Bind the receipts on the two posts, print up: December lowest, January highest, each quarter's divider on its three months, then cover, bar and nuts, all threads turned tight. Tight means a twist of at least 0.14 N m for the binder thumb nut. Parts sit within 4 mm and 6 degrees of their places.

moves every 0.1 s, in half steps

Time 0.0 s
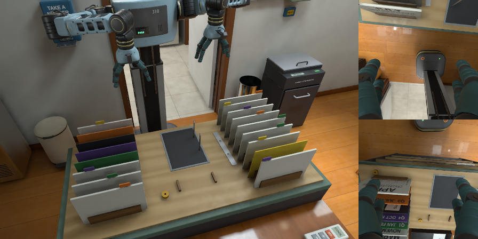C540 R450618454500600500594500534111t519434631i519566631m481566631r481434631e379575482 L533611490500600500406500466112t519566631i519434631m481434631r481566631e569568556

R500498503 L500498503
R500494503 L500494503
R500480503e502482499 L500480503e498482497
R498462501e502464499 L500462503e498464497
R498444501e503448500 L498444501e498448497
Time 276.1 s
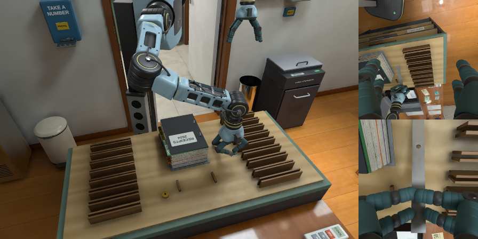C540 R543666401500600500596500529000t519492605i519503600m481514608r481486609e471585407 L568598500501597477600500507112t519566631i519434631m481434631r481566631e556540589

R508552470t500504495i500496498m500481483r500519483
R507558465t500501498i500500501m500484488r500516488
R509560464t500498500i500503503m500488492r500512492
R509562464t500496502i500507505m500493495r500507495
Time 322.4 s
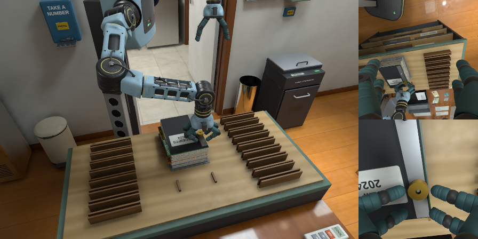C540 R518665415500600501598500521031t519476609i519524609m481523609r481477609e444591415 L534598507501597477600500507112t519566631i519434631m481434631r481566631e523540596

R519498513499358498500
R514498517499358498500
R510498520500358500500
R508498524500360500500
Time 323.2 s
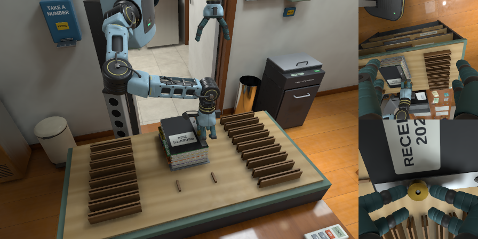C540 R522665421499600501480499598024t519480609i519521609m481520609r481480609e447593416 L534598507501597477600500507112t519566631i519434631m481434631r481566631e523540596

Rt500501500i500495500m500495500r500505500
Ri500500499m500495500r500505500
Rm500495500r500505500
Rt500500499i500501499m500495500r500505500
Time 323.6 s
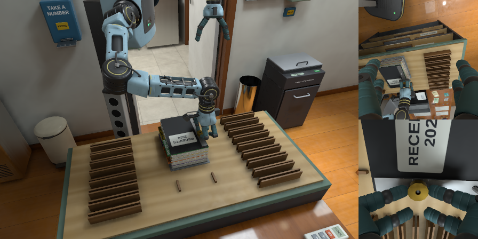C540 R522665422499600501470499595023t519480610i519520609m481515609r481485609e447593416 L534598507501597477600500507112t519566631i519434631m481434631r481566631e523540596

Rm500495500r500505500
Rt500507496i500489494m500492494r500508494
R500498500499524498500t500513491i500480486m500485486r500515486
R501498492499564498500t500517487i500476479m500482480r500518480
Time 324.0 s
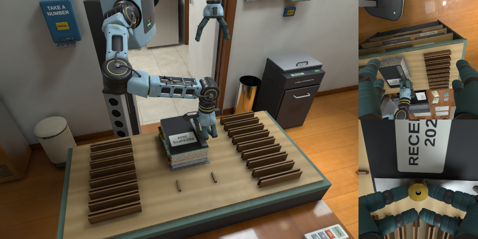C540 R522665421499600501472499596019t519482608i519518608m481507605r481494605e447593416 L534598507501597477600500507112t519566631i519434631m481434631r481566631e523540596

R499496486500602500500t500515488i500478480m500486486r500514486
R497496482500624500500t500516488i500477480m500487489r500513489
R493496480500632500500t500515489m500487490r500513490
R489496481500634500500
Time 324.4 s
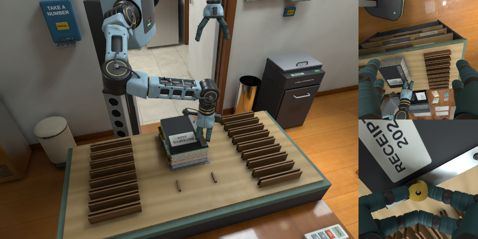C540 R522665419500600501534499594017t519483607i519517608m481505603r481495603e447593416 L534598507501597477600500507112t519566631i519434631m481434631r481566631e523540596

R486496483500634500500e492492496
R482496486500634500500
R480496490501634502500
R478496494501634502500
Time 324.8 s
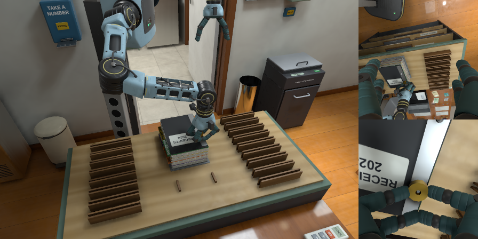C540 R520665416501600501585499552017t519483607i519517608m481505604r481495604e444592415 L534598507501597477600500507112t519566631i519434631m481434631r481566631e522540596

R476496498501634502500
R477496502500634500500
R478496504500626500500
R480496507500614500500
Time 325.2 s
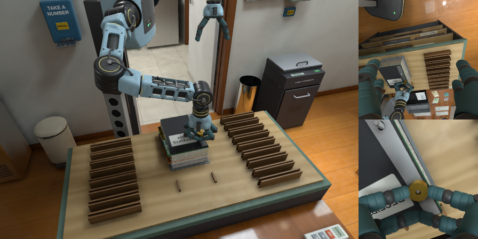C540 R516666416501600500595499470017t519483607i519517608m481505604r481495604e442589415 L534598507501597477600500507112t519566631i519434631m481434631r481566631e522540596

R484496509500600500500
R485496511501592502500
R488496511500588500500
R488496511500588500500
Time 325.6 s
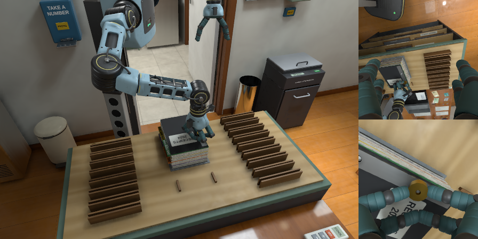C540 R514666417500600500565500424017t519483607i519517608m481505604r481495604e440588414 L534598507501597477600500507112t519566631i519434631m481434631r481566631e522540596

R489496513500588500500
R491496514500590500500
R498498501500486500500
hold
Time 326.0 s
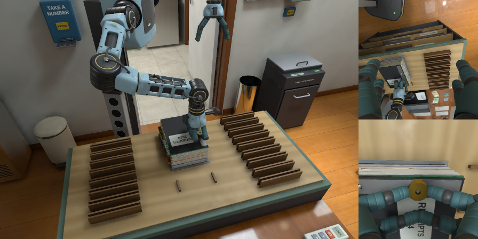C540 R513665419500600499530499405017t519483608i519517608m481505604r481495604e439588414 L534598507501597477600500507112t519566631i519434631m481434631r481566631e522540596

R501498494
hold
hold
R497498507500524500500
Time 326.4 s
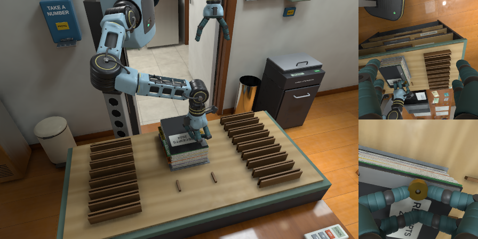C540 R513665418500600499549499413016t519483607i519517608m481505604r481495604e439588414 L534598507501597477600500507112t519566631i519434631m481434631r481566631e523540596

R494498509500544500500
R494498509500544500500
hold
R498498504
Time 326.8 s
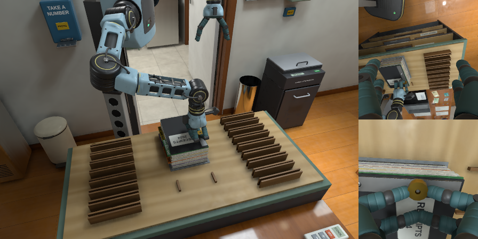C540 R513665418500600499531499405017t518483608i519517609m481505604r481495604e439588414 L534598507501597477600500507112t519566631i519434631m481434631r481566631e522540596

hold
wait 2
Rt500508495i500487490m500493494r500507494
Rt500501500i500499500m500499500r500499500
Rt500498500i500502500m500502500r500498500
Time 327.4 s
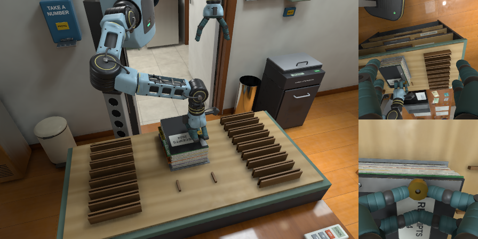C540 R513665419500600499530499405019t518483608i519518609m481506604r481495604e439588414 L534598507501597477600500507112t519566631i519434631m481434631r481566631e522540596

Rt500496500i500504500m500504500r500496500
Rt500492502i500507501m500515502r500486502
Rt500492502i500508501m500515503r500485503
Rt500495502i500505501m500514504r500486504
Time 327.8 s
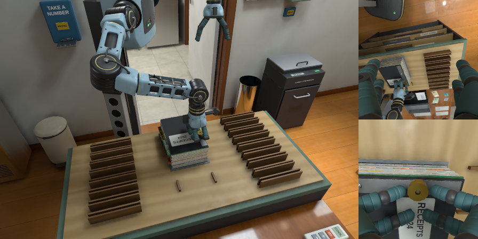C540 R513666419500600499530499405032t518475610i519524610m481516606r481484606e439588414 L534598507501597477600500507112t519566631i519434631m481434631r481566631e522540596

Rt500499500i500501500
R496488501t500501500
R490472497502502499500t500501499m500502501r500498501
R472462481504506499500
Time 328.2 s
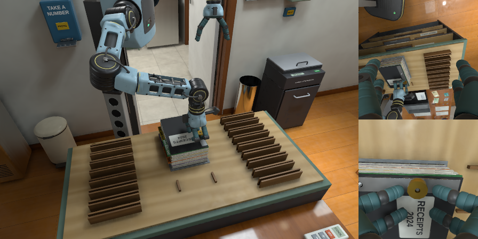C540 R513665418500600499530499404034t518475610i519526610m481523609r481477609e439586414 L534598507501597477600500507112t519566631i519434631m481434631r481566631e522540596

R442464458507510500500m500501500
R416470438509518499500m500501500r500499500
R399476428509524499500e490330507
R391482424506532498500
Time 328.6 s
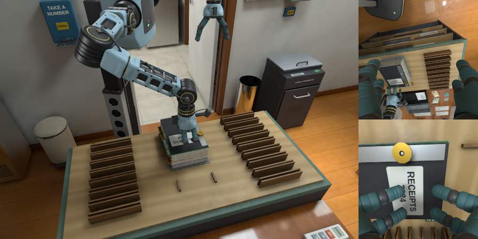C540 R501659410501600504522504402033t518475609i519525610m481524609r481476609e436562412 L534598507501597477600500507112t519566631i519434631m481434631r481566631e522540596

R385488423503536498500
R380494429502542499500
R374500438502546499500
R369506452500552500500
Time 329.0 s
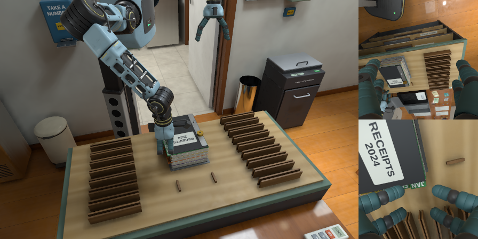C540 R485658399503600506503506400033t518475609i519525610m481525609r481475609e432547416 L534598507501597477600500507112t519566631i519434631m481434631r481566631e522540596

R365512467497558500500
R365516487494562502500
R364518509492566503500
R369518533492568506500
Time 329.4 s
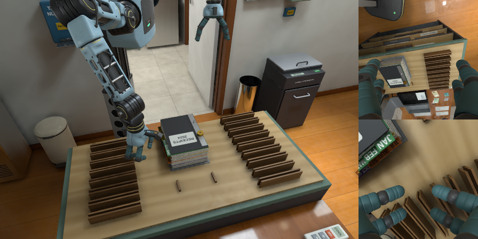C540 R463660393505600503470504405033t518475609i519525610m481525609r481475609e428541420 L534598507501597477600500507112t519566631i519434631m481434631r481566631e523540596

R375516556492568506500
R384516571492564506500
R392514586491560504500
R399516595494554505500
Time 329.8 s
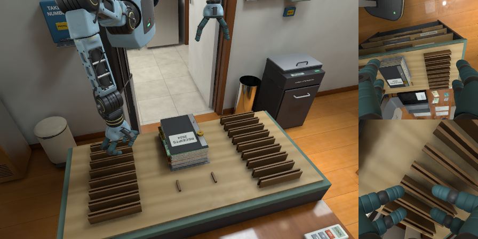C540 R440664403502600495433498426033t518475609i519525610m481525609r481475609e432535423 L534598507501597477600500507112t519566631i519434631m481434631r481566631e523540596

R404516599494550505500
R407520599498544504500e532526482
R403524597500538503500e501538477
R398532588501532502500e470550475
